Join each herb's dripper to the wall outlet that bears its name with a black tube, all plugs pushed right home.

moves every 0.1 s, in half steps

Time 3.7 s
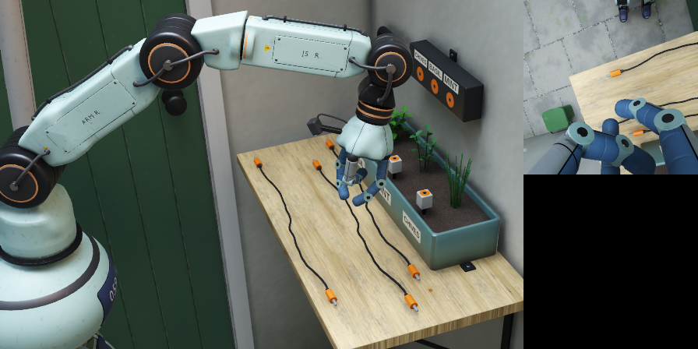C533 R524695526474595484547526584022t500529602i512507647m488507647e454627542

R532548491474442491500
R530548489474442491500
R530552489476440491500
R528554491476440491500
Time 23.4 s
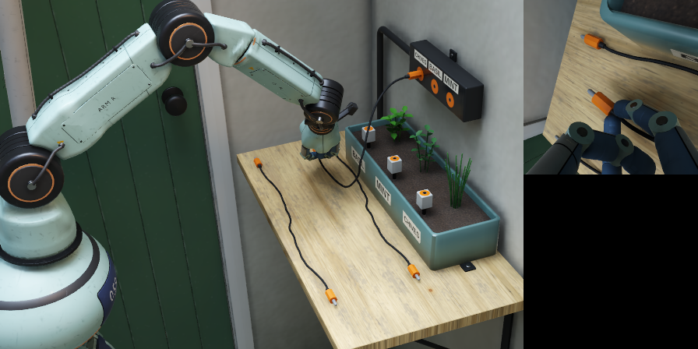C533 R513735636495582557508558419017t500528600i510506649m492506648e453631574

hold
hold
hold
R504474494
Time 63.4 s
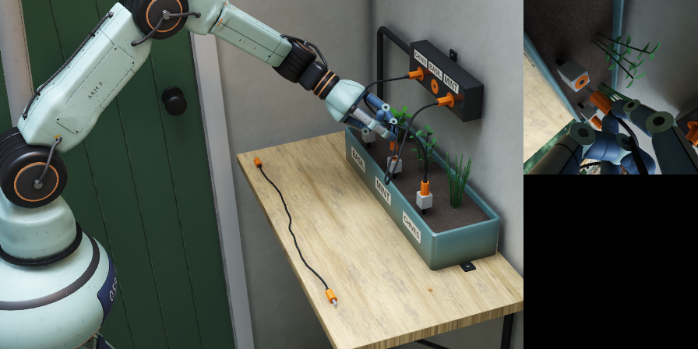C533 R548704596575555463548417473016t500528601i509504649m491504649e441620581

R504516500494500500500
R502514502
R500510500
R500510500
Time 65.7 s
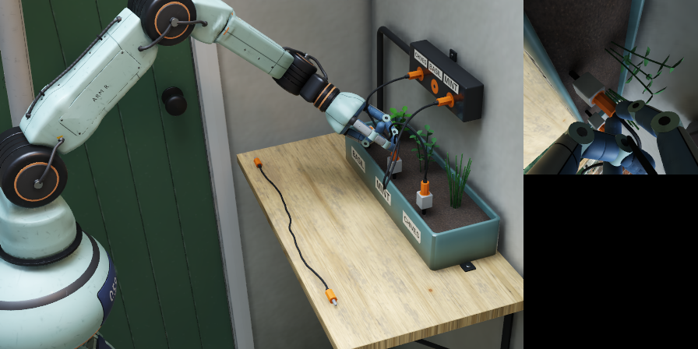C533 R548711597575555462549416475020t500528602i510509648m490508649e444625583

Ri509498499m491498499
Ri509497499m490496499
Rt500499498i502499499m500499498
Rt500499497i496500499m504501499
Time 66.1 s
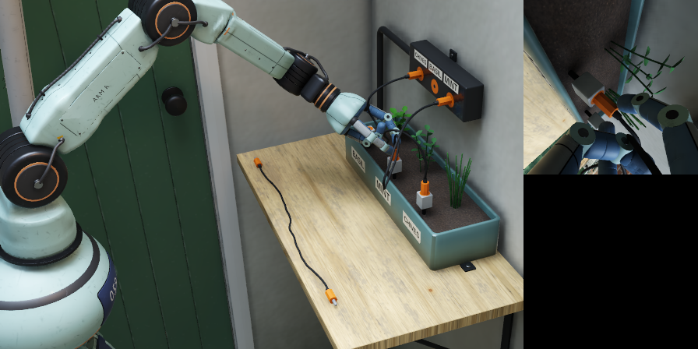C533 R549711597575555462549416475027t500528601i517506647m483506647e444625583

Ri494501500m506502500
Rm504500500
hold
Rt500500501
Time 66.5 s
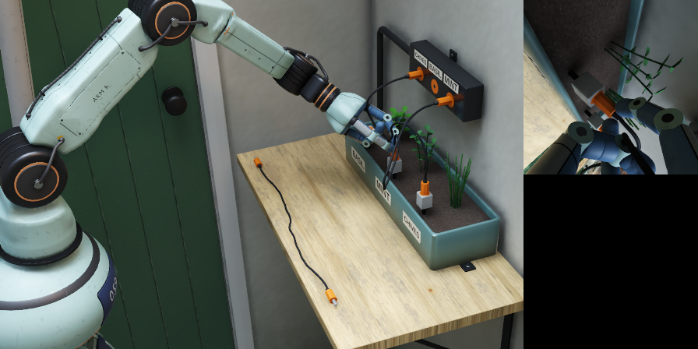C533 R549711597575555462548416475021t500528600i513507647m488506647e444625583

Rt500501502
Rt500501502
Rt500501502
R496500502
R478500509t500499498i498500499
R455498514494496504500
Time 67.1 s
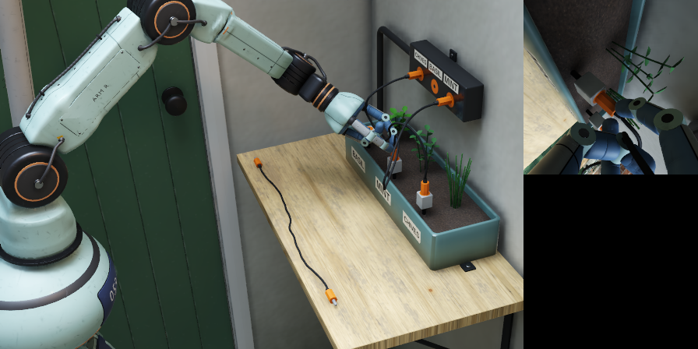C533 R547711597575555462549416475021t500528601i512507647m488506647e443624583

R434498510477488517500i499500499
R424500497463482533500
R437508476455476540500
R454518454452470546500t500500501
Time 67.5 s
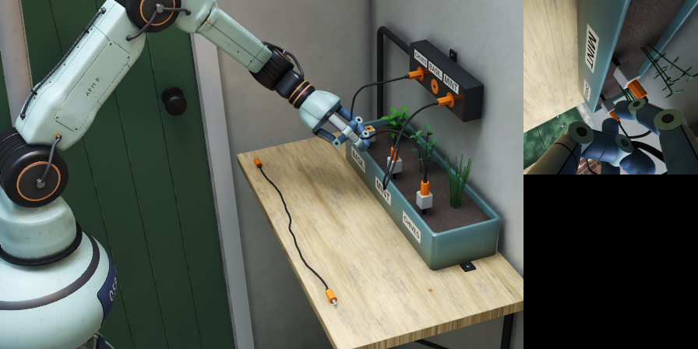C533 R532711596569559458566425503020t500527599i511507646m488506647e437618583

R466524441452468548500i501500501
R472524437454468548500t500501502
R474526435456466551500t500501501
R476526435458466553500t500500498
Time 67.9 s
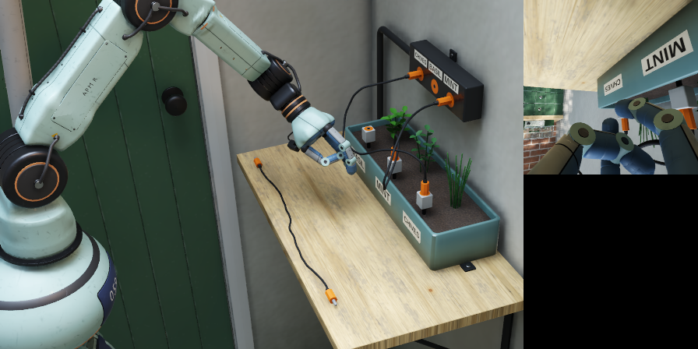C533 R525717583558566452581461543021t500528601i512507647m488506647e437615579

R476524435460464553500
R476520433464462553500
R476516431468462555500
R476514429470460555500
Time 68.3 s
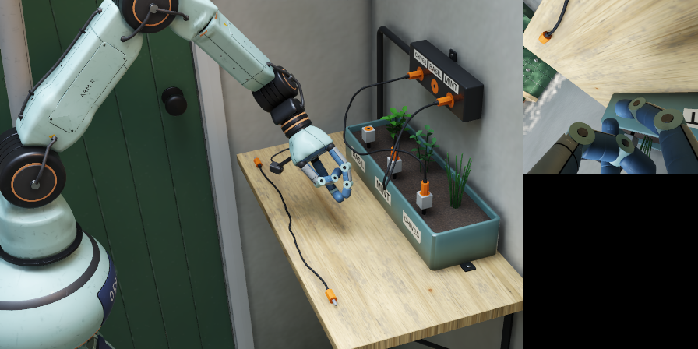C533 R519722567545572447570508571021t500528599i512507647m488506647e439614573

R478510429472458555500t500500501
R476506429474456555500
R474500429478456555500t500500502
R475496427480454557500t500500502
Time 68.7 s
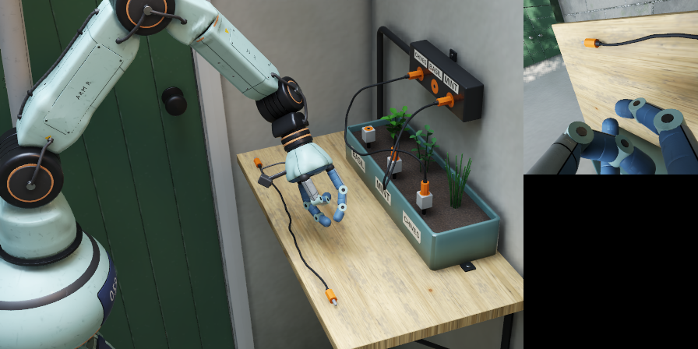C533 R514723552532577445533545583021t500528600i512507647m488506647e439612565

R477496427482454557500
R477500425486454554500t500500498
R481520421490462544500
R487540423495474530500
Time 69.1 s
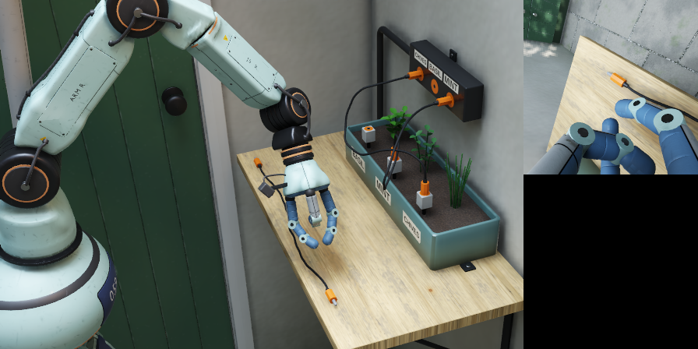C533 R509725535519581445485558580021t500528600i512507647m488506647e439610558

R496552448497486516500
R505550480
R506530496t500500501
R502510500t500500502
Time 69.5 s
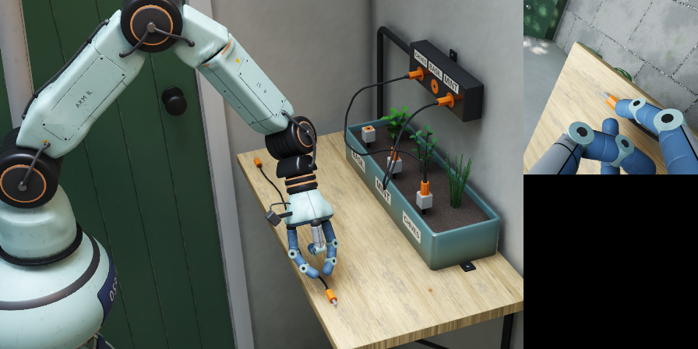C533 R509734528517582445476557578021t500528599i512507647m488506647e445615555

hold
Rt500500502
R502502500
R508518502t500500498
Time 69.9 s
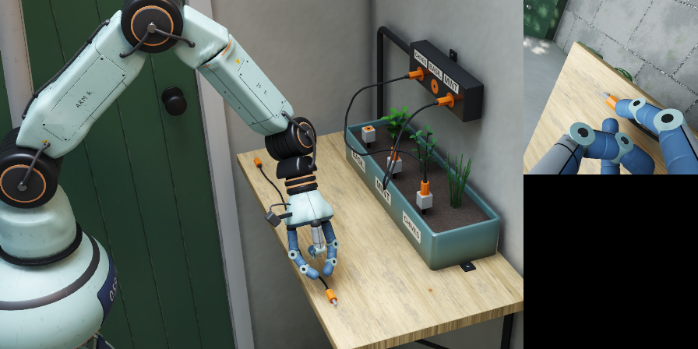C533 R509735528517582445476557578021t500528602i512507647m488506647e445616555

R512534502
R512540502498498502500
R510538502
R506528502
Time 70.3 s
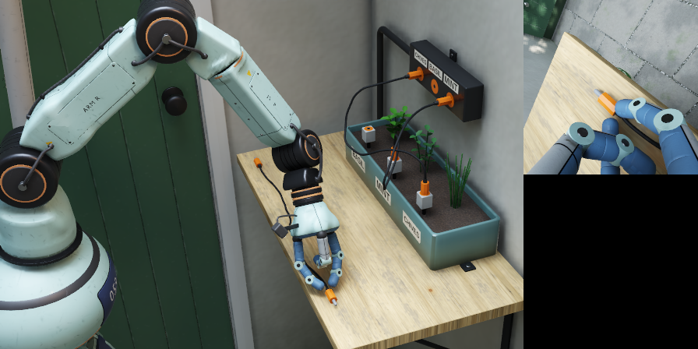C533 R511743528517582445475558578021t500528599i512507647m488506647e450622556

R502518500t500500501
R500508500
Rt500500502
Rt500500502
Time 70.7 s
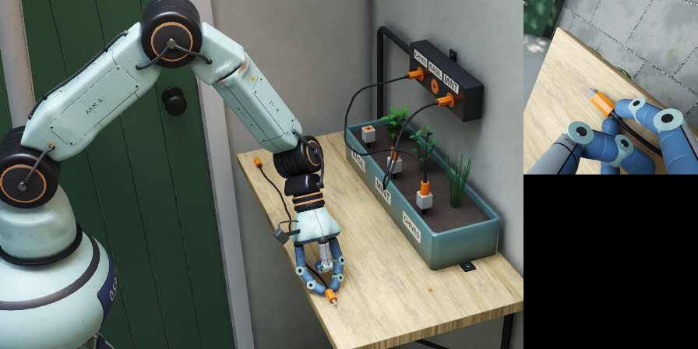C533 R511745528517582445475558578021t500528600i512507647m488506647e451623556

hold
Rt500500498i495497500m505498500
hold
hold
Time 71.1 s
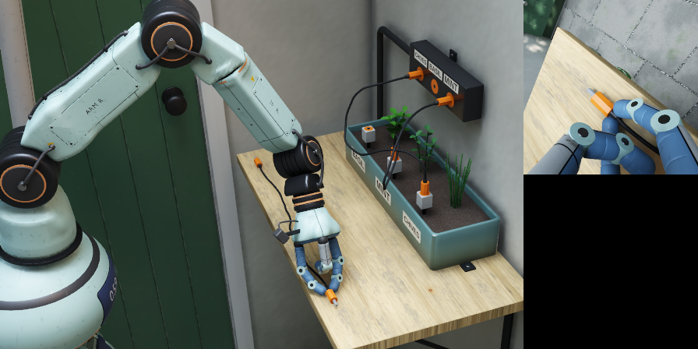C533 R511745528517582445475558578018t500528600i511505648m490505648e451623556

Ri493497498m506497498
Ri490497496m509497497
Rt500500501i487497494m511497495
Ri486498493m513497493
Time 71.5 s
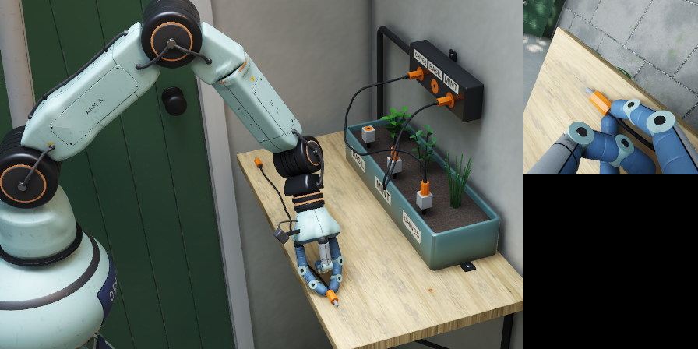C533 R511745528517582445475558578016t500528600i509504648m491504648e451623556

Rt500500502i486499493m514498493
Rt500500502i486500493m514500493
hold
hold
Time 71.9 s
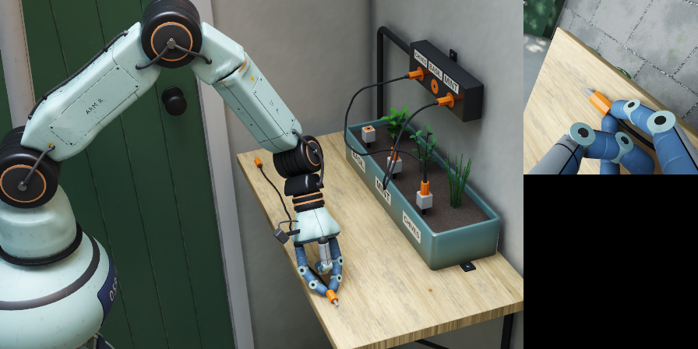C533 R511745528517582445475558578016t500528602i509504648m491504648e451623556

hold
R500492500
R500482500
R500472500
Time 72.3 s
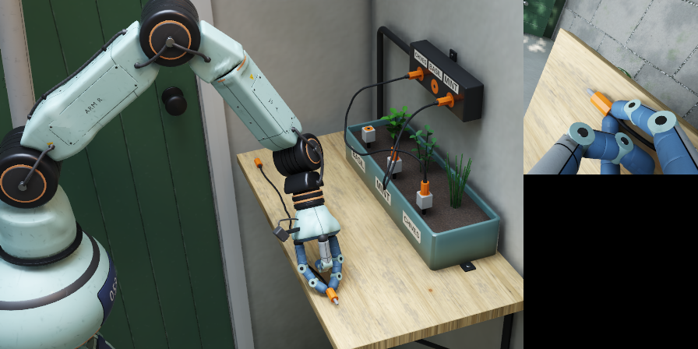C533 R512743528517582445475558578016t500528602i509504648m491505647e450622556

R500466500
R500468500
R500472500
R500484500
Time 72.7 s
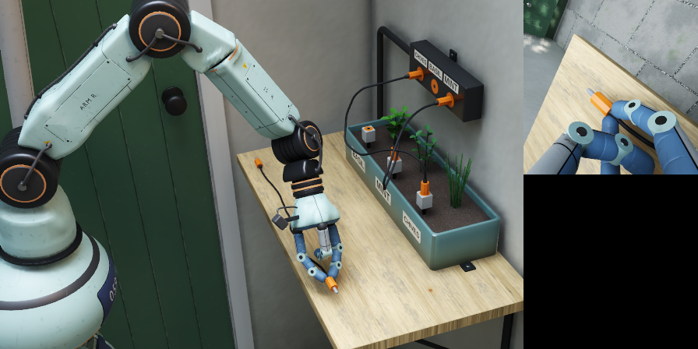C533 R511736528517582445475558578016t500528602i509504648m491505647e447618556

hold
hold
hold
R500476506
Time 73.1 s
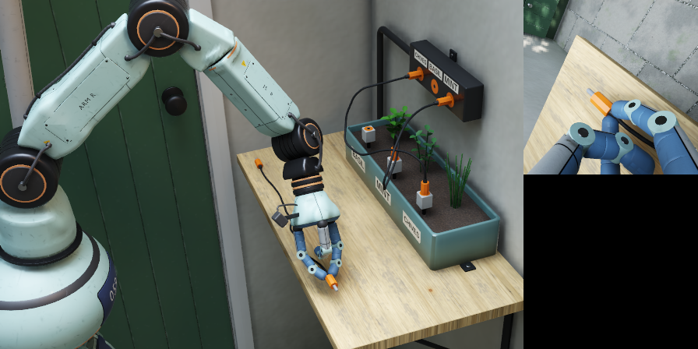C533 R512735528517582445475558578016t500528602i509504648m491505647e447618556

R504450514500498500500
R507432536496488504500
R512428556492474508500
R517438573484458511500
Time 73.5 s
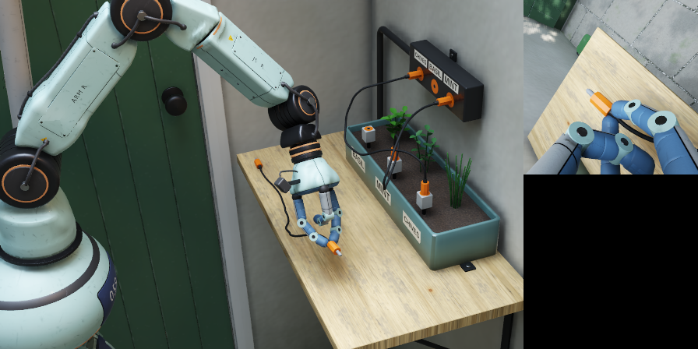C533 R514720538522580444462560570016t500528602i509504648m491505647e440611558

R519454581477446515500
R523460585473444515500
R527458583471444515500
R529458579471446515500
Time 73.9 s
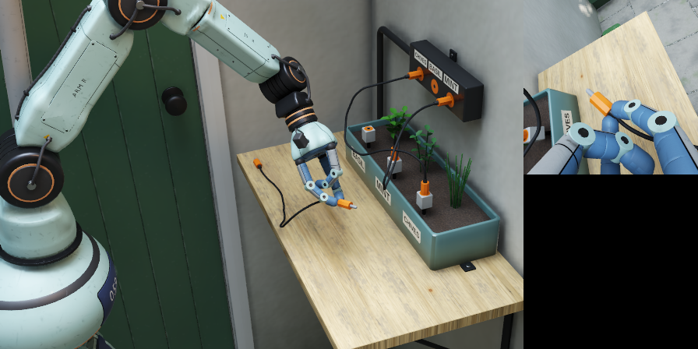C533 R519711556538571441432565533016t500528602i509504648m491505648e436609567

R533454577469446515500
R537450575465448515500
R539450573463450515500
R544448572462452513500
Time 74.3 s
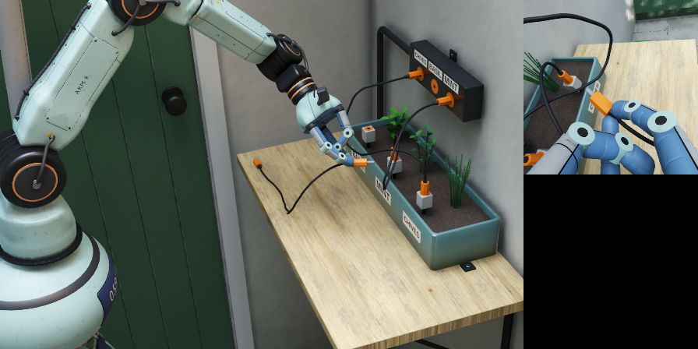C533 R528699573554560441420559487016t500528602i509504648m491505648e434610573

R546444572462454513500
R548446568460458513500
R552446566458460511500
R560448566460462509500
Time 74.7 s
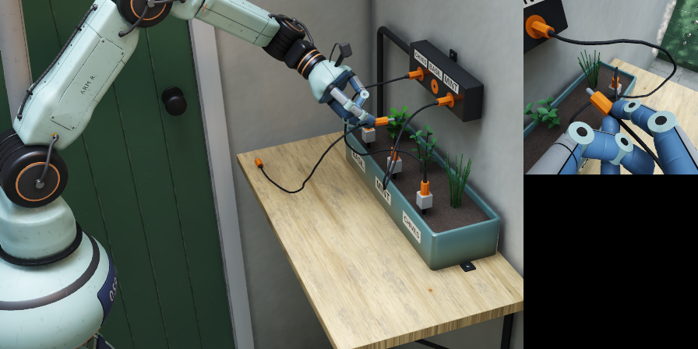C533 R540686588568547444426541446016t500528602i509505648m491505648e435614580

R564452562464468507500
R566464550476480505500
R565478536488490502500
R551490520
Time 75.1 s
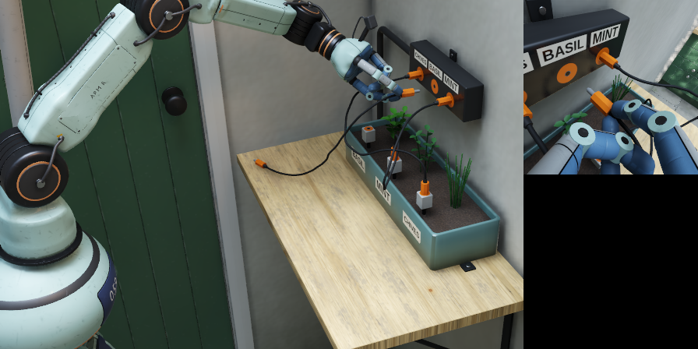C533 R554679599573541446433529432016t500528602i509505648m491505647e441622586

R536498509
R518500503
hold
hold
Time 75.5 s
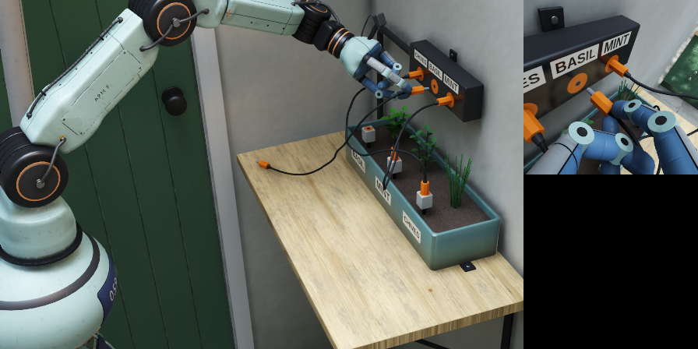C533 R557679599574541446433529431016t500528602i509505648m491505647e443626587

hold
hold
hold
hold
R504500500500494500500
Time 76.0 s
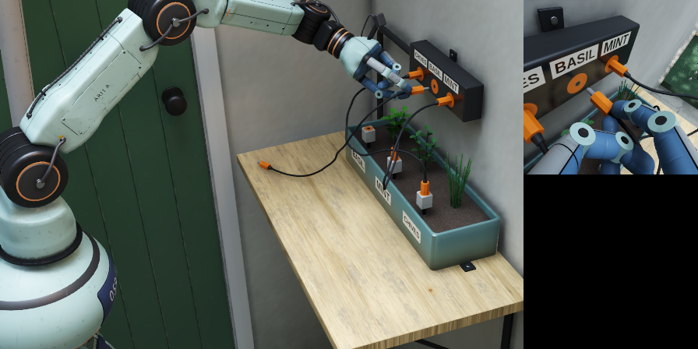C533 R557679599574541446434529431016t500528602i509505648m491505647e443626587

R510502502502490498500
R512502502502492498500
R514502504500494500500
R514502506
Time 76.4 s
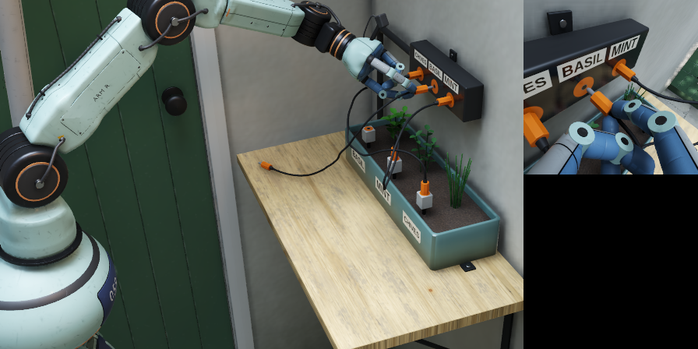C533 R560679600577540451438530428016t500528602i509505648m491505648e443626586

R512500504
R506500502
hold
hold
